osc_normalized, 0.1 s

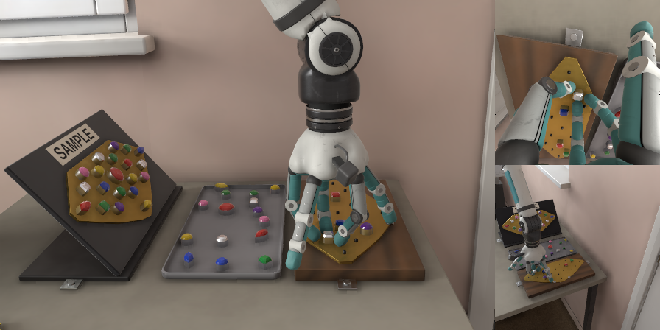R 653 82 778, 0 0 -100, -69 73 0, 22, tips 0 -19 147, 102 -34 138, 12 15 147, -11 15 147, -95 -31 143. Base. Camera 598 -587 1100, -8 95 -31, 100 6 -5

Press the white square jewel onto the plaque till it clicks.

[-0.002, 0.002, 0.023, 0.000, 0.000, 0.000, 0.80, 0.000, 0.016, 0.000, 0.012, -0.004, -0.011, -0.013, -0.015, 0.000, 0.016, -0.015, 0.000, -0.030, -0.011, -0.024, 0.000, 0.000, 0.000]
